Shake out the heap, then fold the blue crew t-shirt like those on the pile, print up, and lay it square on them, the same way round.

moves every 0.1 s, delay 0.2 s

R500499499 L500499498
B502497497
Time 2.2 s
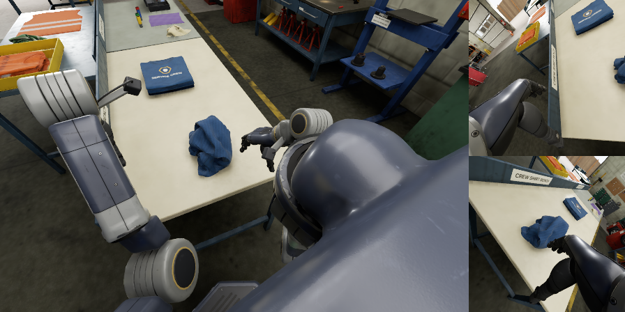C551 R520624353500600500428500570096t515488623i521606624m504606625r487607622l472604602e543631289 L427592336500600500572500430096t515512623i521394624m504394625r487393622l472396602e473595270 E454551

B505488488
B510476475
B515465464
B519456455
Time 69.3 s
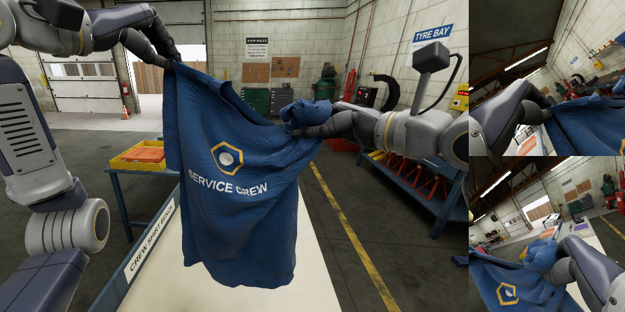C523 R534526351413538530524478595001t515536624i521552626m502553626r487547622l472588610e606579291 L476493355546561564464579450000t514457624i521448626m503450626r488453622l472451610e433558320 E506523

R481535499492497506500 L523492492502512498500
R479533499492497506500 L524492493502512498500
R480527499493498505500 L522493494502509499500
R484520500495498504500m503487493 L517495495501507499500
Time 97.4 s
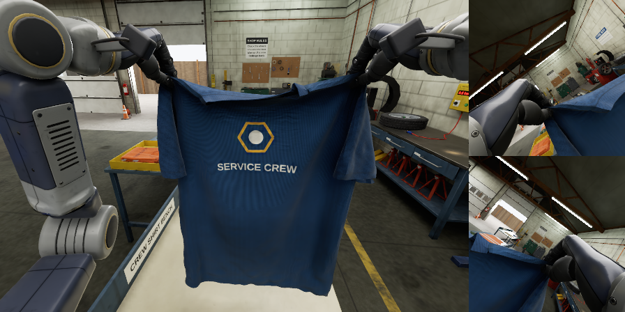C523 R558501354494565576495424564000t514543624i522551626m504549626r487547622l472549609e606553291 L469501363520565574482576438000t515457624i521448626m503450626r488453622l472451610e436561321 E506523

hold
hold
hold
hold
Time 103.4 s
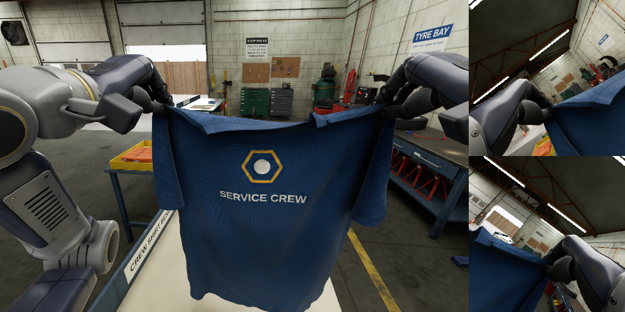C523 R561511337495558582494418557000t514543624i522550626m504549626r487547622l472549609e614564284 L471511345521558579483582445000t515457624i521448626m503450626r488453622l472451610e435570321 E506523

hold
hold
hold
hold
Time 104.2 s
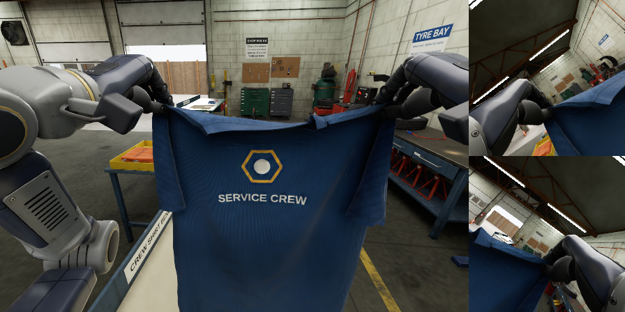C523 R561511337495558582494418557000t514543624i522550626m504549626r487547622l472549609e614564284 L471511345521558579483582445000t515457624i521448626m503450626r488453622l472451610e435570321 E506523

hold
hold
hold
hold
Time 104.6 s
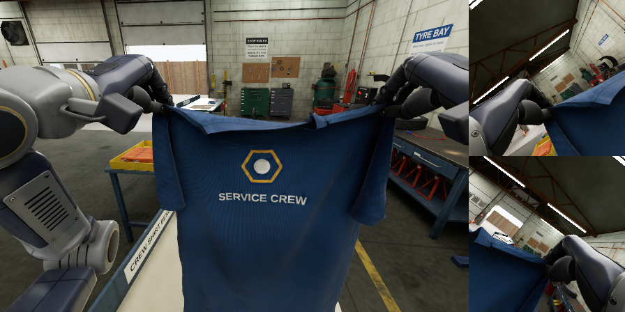C523 R561511337495558582494418557000t514543624i522550626m504549626r487547622l472549609e614564284 L471511345521558579483582445000t515457624i521448626m503450626r488453622l472451610e435570321 E506523

hold
hold
hold
hold
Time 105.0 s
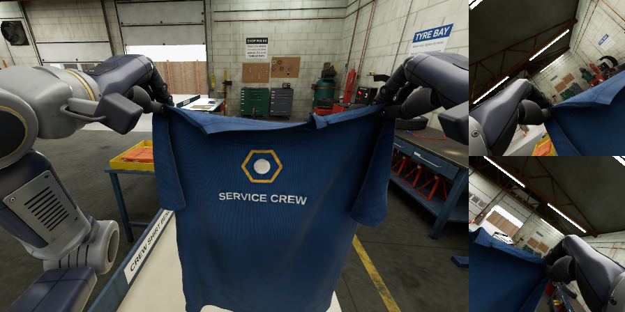C523 R561511337495558582494418557000t514543624i522550626m504549626r487547622l472549609e614564284 L471511345521558579483582445000t515457624i521448626m503450626r488453622l472451610e435570321 E506523

hold
hold
hold
hold
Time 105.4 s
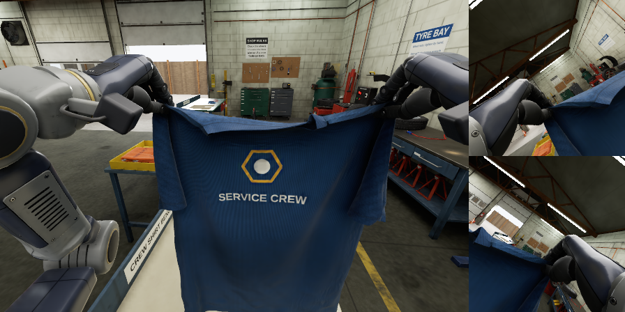C523 R561511337495558582494418557000t514543624i522550626m504549626r487547622l472549609e614564284 L471511345521558579483582445000t515457624i521448626m503450626r488453622l472451610e435570321 E506523

hold
hold
hold
hold
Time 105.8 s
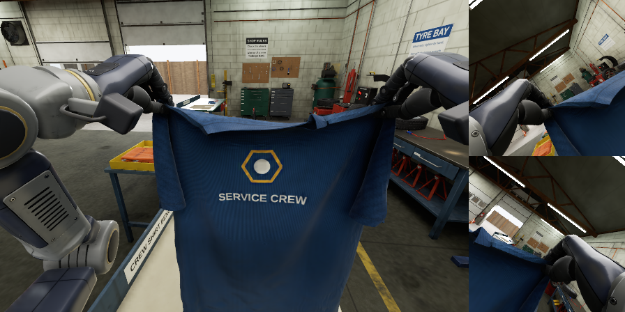C523 R561511337495558582494418557000t514543624i522550626m504549626r487547622l472549609e614564284 L471511345521558579483582445000t515457624i521448626m503450626r488453622l472451610e435570321 E506523

hold
hold
hold
hold
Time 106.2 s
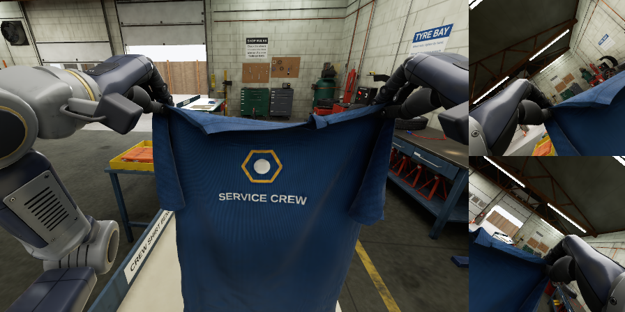C523 R561511337495558582494418557000t514543624i522550626m504549626r487547622l472549609e614564284 L471511345521558579483582445000t515457624i521448626m503450626r488453622l472451610e435570321 E506523

hold
hold
hold
hold
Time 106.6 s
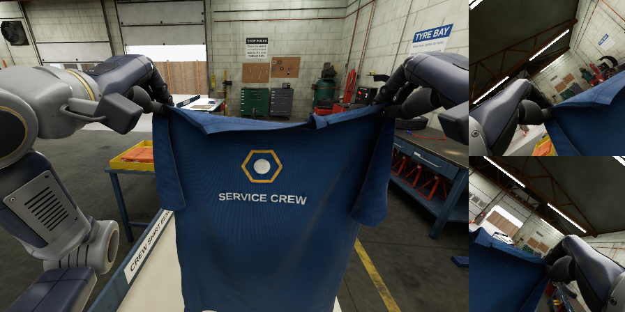C523 R561511337495558582494418557000t514543624i522550626m504549626r487547622l472549609e614564284 L471511345521558579483582445000t515457624i521448626m503450626r488453622l472451610e435570321 E506523

hold
hold
hold
hold
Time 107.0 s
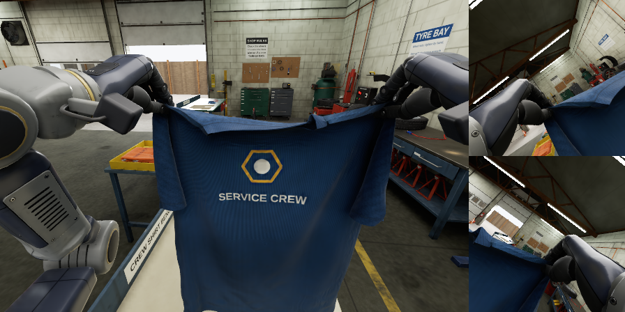C523 R561511337495558582494418557000t514543624i522550626m504549626r487547622l472549609e614564284 L471511345521558579483582445000t515457624i521448626m503450626r488453622l472451610e435570321 E506523

hold
hold
hold
hold
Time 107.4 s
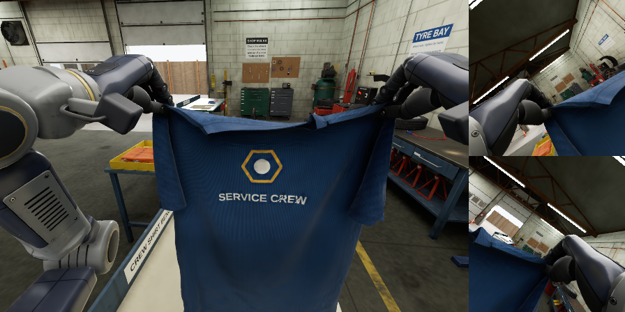C523 R561511337495558582494418557000t514543624i522550626m504549626r487547622l472549609e614564284 L471511345521558579483582445000t515457624i521448626m503450626r488453622l472451610e435570321 E506523

hold
hold
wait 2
R504499551503500500500 L505499550503500500500
R509499602506500500500e480527522 L510499601506500499500
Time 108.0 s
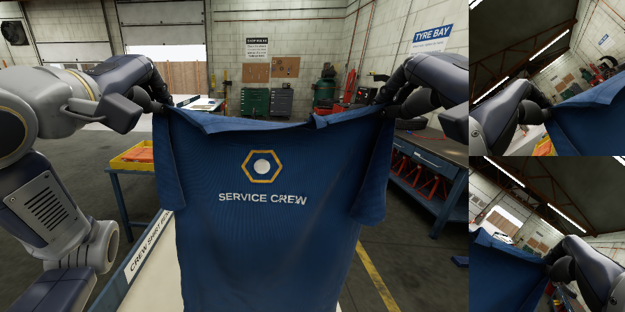C523 R561511337495558582494418557000t514543624i522550626m504549626r487547622l472549609e614564284 L471511345521558579483582445000t515457624i521448626m503450626r488453622l472451610e435570321 E506523

R510504615506500499500e477521523 L510504615506500499500
R510504602506500499500e476509522 L509504603506500500500
R508501589507500499500e473499523 L509500590507500500500
R506500572506500499500 L507499571507500499500
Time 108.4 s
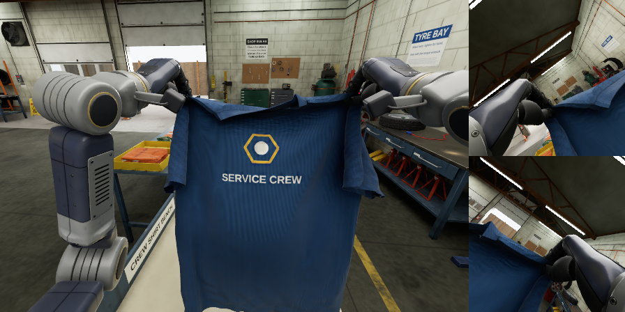C523 R564510371494553585494415553000t514543624i522550626m504549626r487547622l472549609e607570292 L474510379522553582484584449000t515457624i521448626m503450626r488453622l472451610e438579321 E506523

R505502551505501500500 L505502550506500499500
R504504538504501500500 L503504538
R503505536503500499500 L503505536503499500500
R503505537503500499500 L504505537503499500500
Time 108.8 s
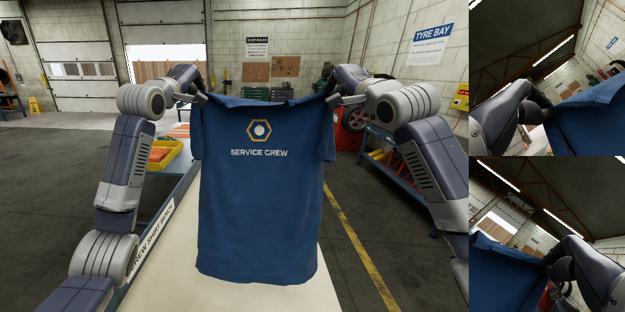C523 R567511403495548588494412547000t514543624i522550626m504549626r487547622l472549609e597568299 L477511412522548585484588455000t515457624i521448626m503450626r488453622l472451610e443577321 E506523

R503506537 L505506537503500499500
R502505536502500500500 L504505536
R503504534503500500500 L503505534502500500500
R502512522 L501512522502500500500
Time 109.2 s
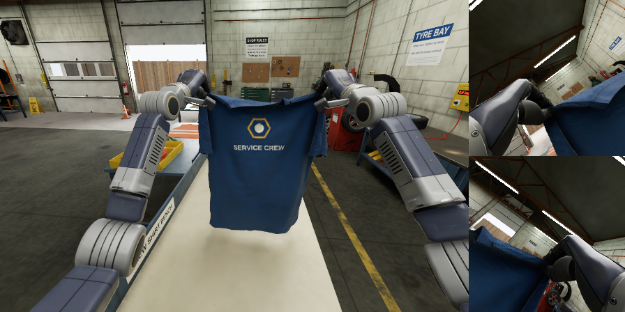C523 R569514420495545589493411545000t514543624i522550626m504549626r487547622l472549609e589564304 L479514429522545587484589458000t515457624i521448626m503450626r488453622l472451610e447570322 E506523

R501525506e500511501 L499524507
R500537498e510528498 L500537498
R500546496499500500500 L501545496499500500500
R498566490496500501500 L500565491497500500500e490552491
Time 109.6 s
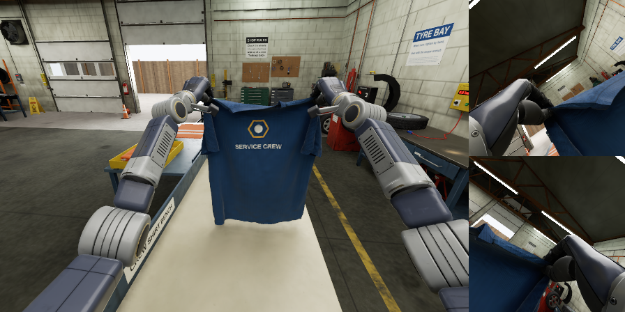C523 R570523431495543590493410543000t514543624i522550626m504549626r487547622l472549609e585565306 L480523440522543588484590459000t515457624i521448626m503450626r488453622l472451610e449571322 E506523

R496586481495500501500 L498586482495500500500e488568482
R496597474494500501500 L498599475494500500500
R494592461493500500500 L497592461493501501500
R493583445491500500500e500571454 L495582445491501501500
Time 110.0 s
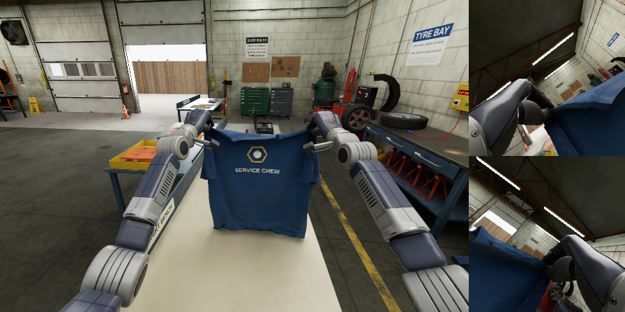C523 R570550427495547588494412547000t514543624i522550626m504549626r487547622l472549609e587585302 L480550436521547586484588456000t515457624i521448626m503450626r488453622l472451610e446591318 E506523

R494575437491500501500e499562446 L494575437490500501500
R494567438490499501500e494550446 L494567438489500501500
R493557444489499501500e491538451 L495556444489500501500
R495535465492499501500e494521471 L497535465492500501500
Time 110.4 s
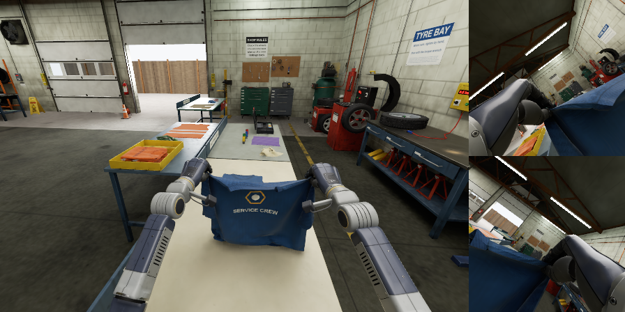C523 R568588406495557582495418557000t514543624i522550626m504549626r487547622l472549609e586618282 L478588415521557579483582445000t515457624i521448626m503450626r488453622l472451610e444622297 E506523

R497513488496499500500 L499513488
hold
L500500501
hold
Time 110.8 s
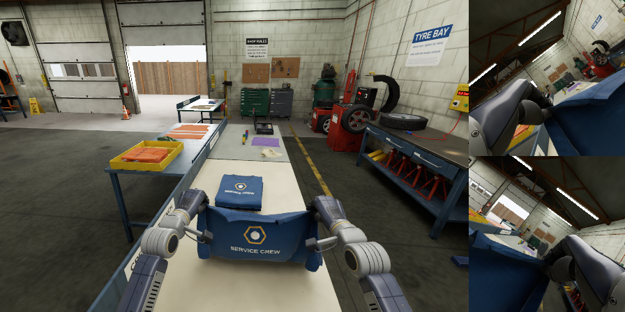C523 R566604391494565576496424565000t514543624i522551626m504549626r487547622l472549609e583629269 L476604400520565573483576437000t515457624i521448626m503450626r488453622l472451610e445632283 E506523

hold
R500498497 L500498497
R500498498
L501499499
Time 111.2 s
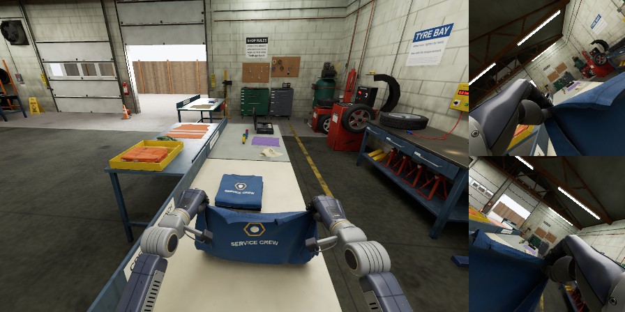C523 R566604391494565575495424565000t514543624i522551626m504549626r487547622l472549609e583628268 L476604400520566573483575437000t515457624i521448626m503450626r488453622l472451610e445632283 E506523

R500499499
hold
hold
hold
